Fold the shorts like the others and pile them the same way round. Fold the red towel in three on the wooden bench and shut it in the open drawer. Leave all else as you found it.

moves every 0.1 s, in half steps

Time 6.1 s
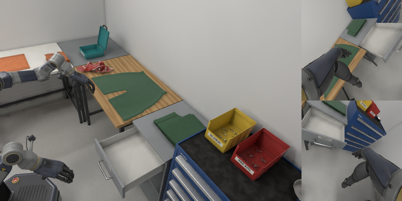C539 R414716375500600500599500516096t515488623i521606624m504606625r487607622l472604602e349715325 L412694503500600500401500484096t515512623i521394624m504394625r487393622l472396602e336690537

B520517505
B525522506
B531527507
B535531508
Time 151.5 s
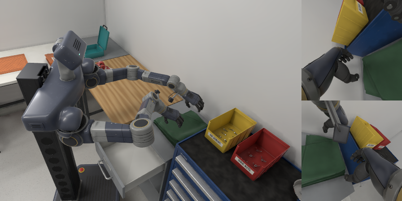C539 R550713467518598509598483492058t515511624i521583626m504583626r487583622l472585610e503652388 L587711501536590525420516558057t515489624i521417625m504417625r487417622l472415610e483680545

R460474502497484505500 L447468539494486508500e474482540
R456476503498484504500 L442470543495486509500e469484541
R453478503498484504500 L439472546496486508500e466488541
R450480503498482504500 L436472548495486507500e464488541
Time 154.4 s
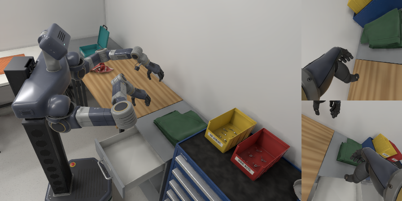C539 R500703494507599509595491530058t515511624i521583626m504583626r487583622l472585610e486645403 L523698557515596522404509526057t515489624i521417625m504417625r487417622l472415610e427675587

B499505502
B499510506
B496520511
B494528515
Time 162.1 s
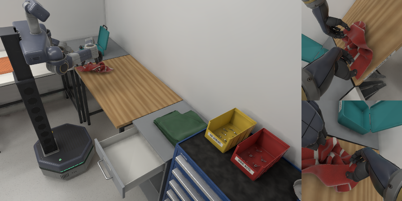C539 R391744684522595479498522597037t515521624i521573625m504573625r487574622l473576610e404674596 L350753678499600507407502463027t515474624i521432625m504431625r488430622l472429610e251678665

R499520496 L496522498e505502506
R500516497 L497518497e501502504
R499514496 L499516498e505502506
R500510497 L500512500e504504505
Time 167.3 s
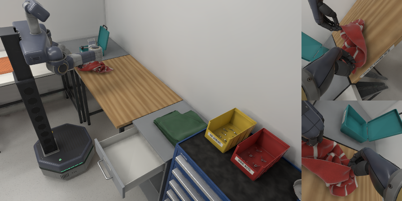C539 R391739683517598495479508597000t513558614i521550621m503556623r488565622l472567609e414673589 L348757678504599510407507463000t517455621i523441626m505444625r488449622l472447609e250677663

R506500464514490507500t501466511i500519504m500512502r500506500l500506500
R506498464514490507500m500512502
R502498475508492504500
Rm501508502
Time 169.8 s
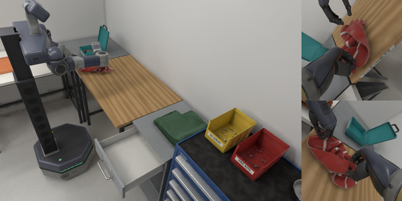C539 R394736673513599506463499593033t515525624i521572625m504573625r488572622l472574609e428676574 L348757678504599510407507464000t517454621i523441626m505444625r488449622l472447609e250677663

R504542499500498500500t500498501i500498501m500497501e494522502
R500536497t500505499i500497500m500498500e496514501
R497530497t499494501i500501500m500499500
R499528498i500501500
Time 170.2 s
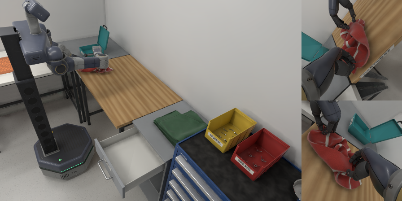C539 R395746673512599506462499593026t515528623i521568625m504570625r488571622l472572609e427680575 L348757678504599510407507464000t517454621i523441626m505444625r488449622l472448609e250677663

R499524498
R500522497
R500518497
R500514497t500499501
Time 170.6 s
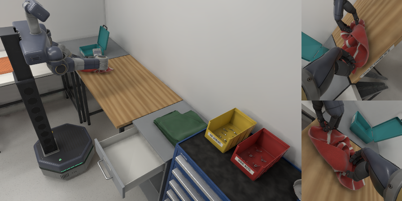C539 R395751673512599506462499593030t515524624i521569625m504570625r488570622l472572609e426683575 L348757678504599510407507463000t517454621i523441626m505444625r488449622l472448609e250677663

R500510497
hold
R499502498i500501500
hold
Rt501499500m500501501
hold
Rt500501500r500498500l500498500
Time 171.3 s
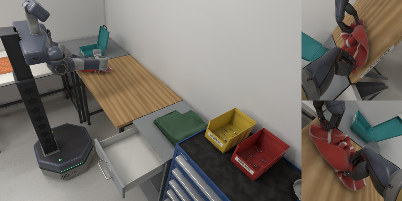C539 R395752673513599506462499593031t516524625i521569625m504570625r488570622l472572609e426684575 L348757678504599510407507463000t517454621i523441626m505444625r488449622l472448609e250677663

R500502497t500506499i500498500m500499500r500494500l500494500
R499504498t500511498i500496499m500498499
Rt501518495i500491498m500496498
Rt501518495i500490498m500495499r500498500
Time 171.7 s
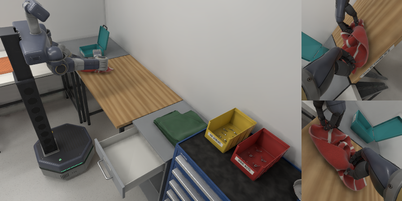C539 R395753673513599506462499593015t516536622i521565624m504567624r488565622l472567609e426684575 L348757678504599510407507463000t517454621i523441626m505444625r488449622l472448609e250677663

Rt502516495i500491498m500495499r500498500l500498500
Rt501510497r500498500
Rt501506498i500494499m500497500r500497500l501497500
Rt500504499r500497500l501497500
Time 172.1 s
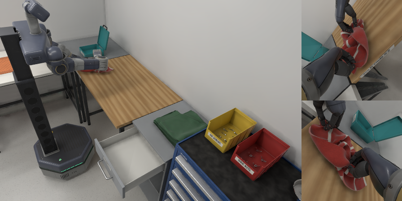C539 R395753673512599506462499593005t516543620i521561624m504563624r488563622l472565609e426684575 L348757678504599510407507463000t517454621i523441626m505444625r488449622l472448609e250677663

R499500498t501506498i499493498m500497500r500497500l500497500
Rm500496499r500497500l500497500
Rt501509497i499492498
R500500500t501510496m500496499
Rt502514494i500489496m501495498l500499500
R500500497503500500500t502518492i500487495m501494498r500498500l500499500
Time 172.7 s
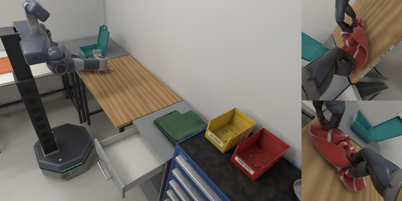C539 R395753673512599506462499593003t516543621i520560625m504561624r488559622l473560609e425684575 L348757678504599510407507463000t517454621i523441626m505444625r488449622l472448609e250677663

R500500497t503521490i500485495m501493498
Rt503523489i499484494l500499500
Rm500492497r500499500l500498500
R499500498t503525486i499481492m500491496r500498500
Rt503524487l500498500
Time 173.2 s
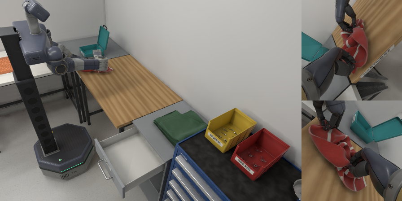C539 R395753673512599507462498593000t516545621i521560625m504560624r488556622l472558609e426685575 L348757678504599510407507463000t517454621i523441626m505444625r488449622l472448609e250677663

R500500500501500502500t504528484i499479491m500490496
Rt504528483m500489496
Rt504529483i498478491r500499500l500499500
hold
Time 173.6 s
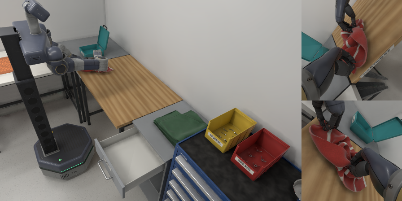C539 R395753674512599508462497593000t514545621i517560625m503558625r488555622l472557609e426685575 L348757678504599510407507463000t517454621i523441626m505444625r488449622l472448609e250677663

Rt506529483m501489496r500499500l500499500
Ri503477491r500499500l500499500
R500496497i503477490m502489495l500499500
R501492494t506530482i501476490r500499500l500499500
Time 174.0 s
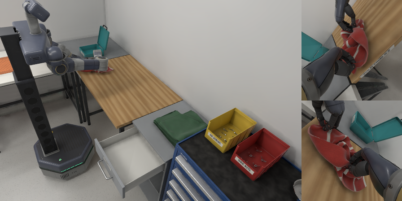C539 R395752674512599508462497593000t516546621i522559626m503557625r488554622l472555609e426685575 L348757678504599510407507463000t517454621i523441626m505444625r488449622l472448609e250677663

R499486490t504530482m501489495r500498500l500498500
R503478487e511482491
R504468486
R503462482i502475489
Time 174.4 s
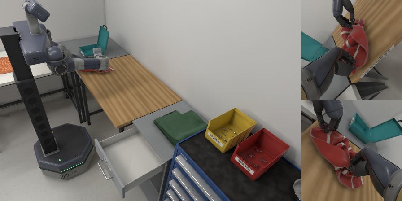C539 R396747671512599508462497593000t514547621i517560626m502556624r488552622l472554609e428682573 L348757678504599510407507463000t517454621i523441626m505444625r488449622l472448609e250677663

R505460481t507530482
R505458481
R503460482
R504466483r500499500e509480489
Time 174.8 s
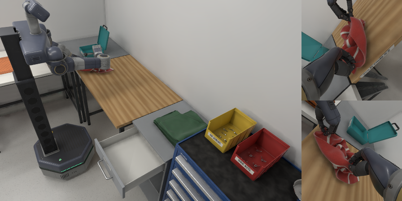C539 R397739668512599508462497593000t516547621i522560626m503556625r488552622l472554609e431678569 L348757678504599510407507463000t517454621i523441626m505444625r488449622l472448609e250677663

R503474487l500499500e508480491
R501482489
R499488493
R500494497
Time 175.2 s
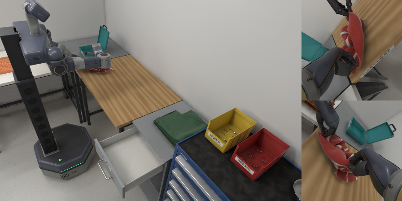C539 R397735666512599508462497593000t516547621i522560626m503556625r488551622l472553609e433674567 L348757678504599510407507463000t517454621i523441626m505444625r488449622l472448609e250677663

hold
hold
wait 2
R507494484501506502500 L506486498
R517486473501512502500 L514472498499500498500
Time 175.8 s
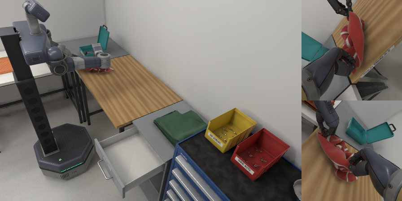C539 R398735665511599508464497593000t516547621i522560626m503556625r488551622l472553609e433674566 L348756678504600509407507463000t517454621i523441626m505444625r488449622l472448609e250676663

R521482469501514502500 L522464498i496525489
R521482469503516503500 L522462495499502498500
R521480469503516503500 L522460498r500501500
R521478469500514503500e514478470 L523460499500502497500t504470482
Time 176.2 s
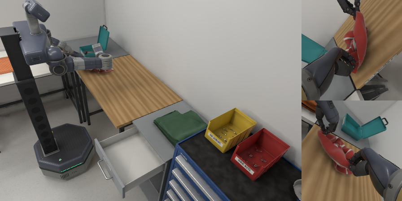C539 R402731659510599508475495597000t516547621i522560626m503556625r488551622l472553609e437672559 L353749678505600508407507464000t517454621i524441626m505445625r488449622l472448609e253670668

R521478472500514503500 L524460498
R521478472500516503500 L524460498
R523476471500516503500 L527460498499502498500i496525489m500511495
R524474472501514502500 L529460497t504469482
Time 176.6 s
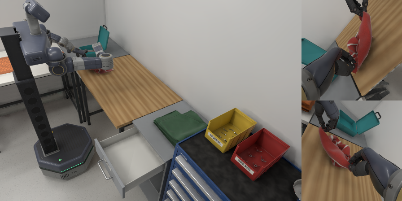C539 R407727653509599507486494599000t516547621i522560626m503556625r488551622l472553609e439668553 L359740678506600508407509465000t517454621i523441626m504445625r488450622l472448609e258664672

R522472474501514502500 L527458498
R522472474500514503500 L527458498500502497500i498526488m501511494r500501500l500501500
R522472474500514503500m502489495 L530458498t505469481i498527488
R524472472501516502500 L531458500
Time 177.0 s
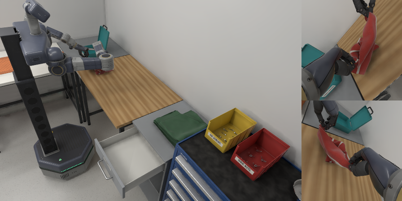C539 R412721648508599507497494600000t516547621i522560626m503556625r488551622l472553609e441665546 L365731678508599507406510466000t516454622i522440627m505445625r488451622l472448609e263657676

R524472472501516502500e504478473 L533458499
R524470475500514503500e504478473 L533456499500500497500m500512494e531462516
R524468475503514500500e504482471 L533456499501502494500e525476511
R525468474506512501500e502488465 L534456497501502494500e517508514
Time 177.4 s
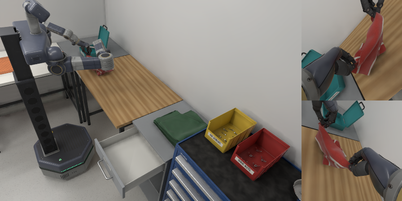C539 R418714643508599507508492599000t516547621i522559626m504556625r488551622l472553609e442661540 L373722678509599507406511467000t517454622i523441627m504445625r488451622l472449609e269650679

R529464476507512499500e502488462 L539452496501500494500e523512518
R532460479508512501500e500486463 L541452497502500493500e530500517
R535460479508512501500 L544450497502502493500e529510520
R537458479507512499500 L547450497502500493500e535514523
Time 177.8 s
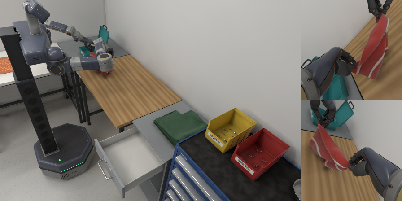C539 R424708639508599512516487598000t516547621i522559626m504556625r488551622l472553609e442658532 L381713678513599508407515467000t517454622i523441627m504445625r488451622l472449609e274652682

R539456481507514499500 L548450499501500494500e544500521
R537454482507514499500 L550448497501500494500e545504522
R538452484507512499500 L550448497502502493500e549516521
R542452485508512501500 L550448497502502493500e548510520
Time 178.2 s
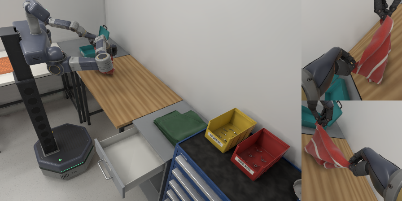C539 R433696635510598517527481595000t516547621i522559626m504556625r488551622l472553609e441654525 L393701678518598508407520468000t517454622i523441627m504445625r488451622l472449609e283654687

R544452487508512501500 L551448499502500493500e551514520
R542450488507512499500 L551448499502500493500e554512518
R541452489507512499500 L551450499502500493500e554508515
R539452491507512499500 L548450499502500493500e556514514
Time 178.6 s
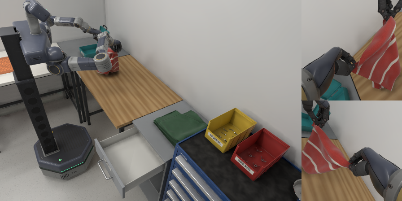C539 R443686633512597521535476590000t516547621i522559626m504556625r488551622l472553609e440652521 L405690678523597509408525468000t517454622i523441627m504445625r488451622l472449609e294656691

R539452491507514499500e499500493 L547452500502500493500e553510510
R536454493508514501500e504518502 L544452503502500493500e553510508
R535456495508512501500e504516505 L542452504502502493500e552516506
R534458497507512499500e501502504 L542454504502502493500
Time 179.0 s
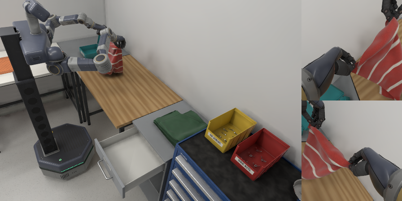C539 R452676632514596526544471585000t516547621i522559626m504556625r488551622l472553609e440653520 L415679679528596510409529469000t517454622i523441627m504445625r488451622l472449609e305658692

R533458499507510496500e498490504 L539456506502500493500
R530458498506506495500 L536454506502500493500
R530458498506506495500e502504509 L535454505504500492500e544508500
R528460500507506496500e506516513 L535456505504500492500e546516498
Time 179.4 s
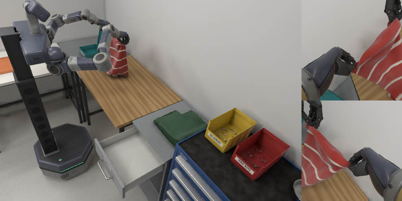C539 R459667632518594529548466581000t515547621i522559626m504556625r488551622l472553609e440652521 L424670681532594512411534470000t517454622i523441627m504445625r488451622l472449609e314657692

R531460500507506496500e503510510 L536460506502500493500
R531460500506506495500 L536460506504500492500
R530460501506506495500 L534458503502500490500
R530458501506506495500 L532458504504500492500
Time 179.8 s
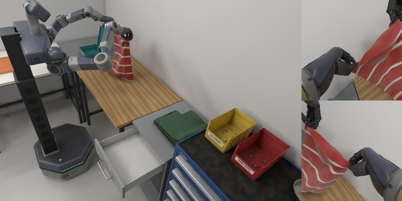C539 R466659633522592533550461577000t515547621i522559626m504556625r488551622l472553609e440652523 L433661682537592513413540471000t517454622i523441627m504445625r488451622l472449609e322656691

R530460501506506495500 L532458507504500492500
R530462501506506495500 L532458507502500493500t504469481
R529462504506506495500 L532460507502500493500
R528460505506506495500 L532460507504500492500
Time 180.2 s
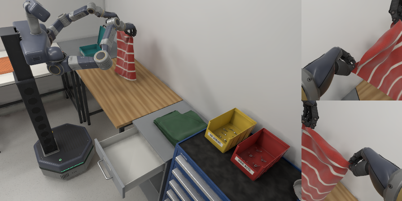C539 R474651634526590536552456573000t515547621i522559626m504556625r488551622l472553609e440650525 L441652684542590514415544472000t517454622i523441627m504445625r488451622l472449609e328653689

R528462505509506495500e503508526 L532462507504498492500e527482488
R531462506509506495500e504510530 L529462507504498492500
R529464507506506495500e500498528 L529462507502500493500
R528462508506506495500e496486524 L529460510502500490500
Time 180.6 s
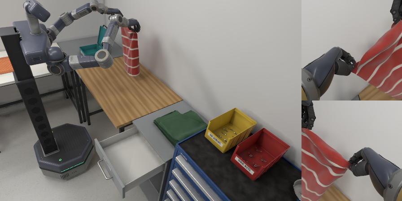C539 R481643636531587539553450568000t515547621i522559626m504556625r488551622l472553609e440650530 L448644686546587516417549472000t517453622i523441627m504445625r488451622l472449609e334649686

R526462509506504495500 L526462509502500490500
R527464511506506495500 L526464509504500492500
R526462512506506495500 L526464509504500492500
R525466511506506495500 L523468509502500493500
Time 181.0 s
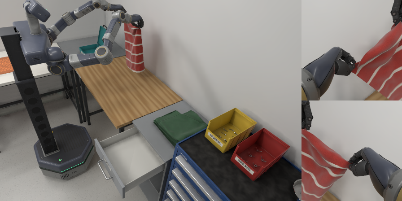C539 R487635639535584541554446564000t515547621i522559626m504556625r488551622l472553609e439647535 L455636689551584518421554473000t517453622i523441627m504445625r488451622l472449609e340647683

R515478506 L514480507
L503492500
hold
hold
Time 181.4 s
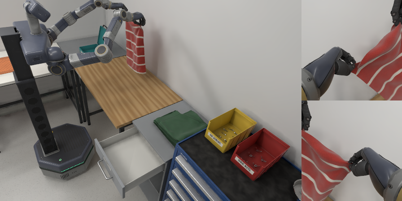C539 R490632640537583542555444563000t515547621i522559626m504556625r488551622l472553609e439646537 L457634690553583518421556473000t517453622i523441627m504445625r488451622l472449609e342646682

hold
hold
R497500500 L497500500
hold
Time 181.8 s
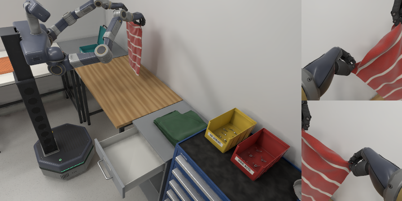C539 R490632640537583542555444562000t515547621i522559626m504556625r488551622l472553609e439646537 L457634690553583518421556473000t517453622i523441627m504445625r488451622l472449609e342647682

L494498499
hold
hold
hold
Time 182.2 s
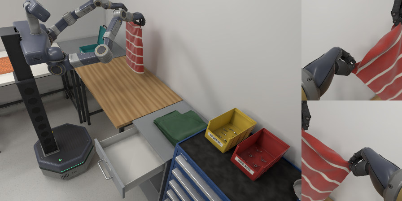C539 R489632640537583542555444562000t515547621i522559626m504556625r488551622l472553609e439646537 L456634690553583518421556473000t517453622i523441627m504445625r488451622l472449609e341647682

hold
hold
hold
hold
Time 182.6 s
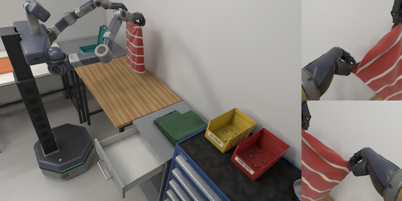C539 R490632640537583542555444562000t515547621i522559626m504556625r488551622l472553609e439646537 L456634690553583518421556473000t517453622i523441627m504445625r488451622l472449609e341647682

hold
hold
hold
hold
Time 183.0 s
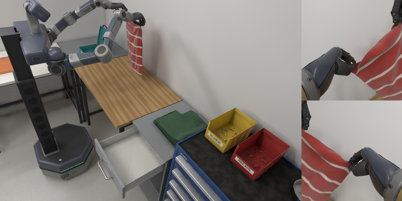C539 R489632640537583542555444562000t515547621i522559626m504556625r488551622l472553609e439646537 L456634690553583518421556473000t517453622i523441627m504445625r488451622l472449609e341647682

hold
hold
hold
hold
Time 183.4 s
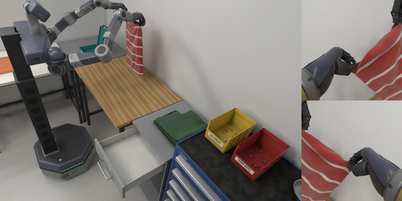C539 R489632640537583542555444562000t515547621i522559626m504556625r488551622l472553609e439646537 L456634690553583518421556473000t517453622i523441627m504445625r488451622l472449609e341647682

hold
hold
hold
hold
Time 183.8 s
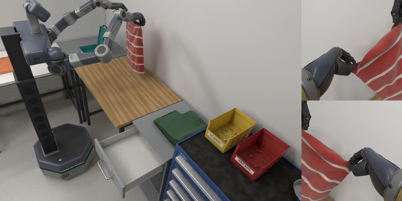C539 R489632640537583542555444562000t515547621i522559626m504556625r488551622l472553609e439646537 L456634690553583518421556473000t517453622i523441627m504445625r488451622l472449609e341647682

hold
hold
hold
hold
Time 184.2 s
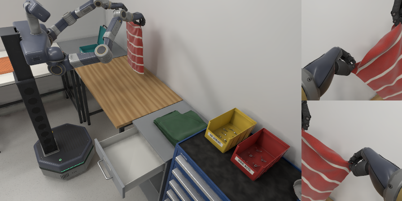C539 R489632640537583542555444562000t515547621i522559626m504556625r488551622l472553609e439646537 L456634690553583518421556473000t517453622i523441627m504445625r488451622l472449609e341647682

hold
hold
hold
hold
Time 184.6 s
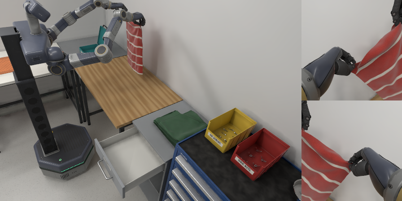C539 R489632640537583542555444562000t515547621i522559626m504556625r488551622l472553609e439646537 L456634690553583518421556473000t517453622i523441627m504445625r488451622l472449609e341647682

hold
hold
hold
hold
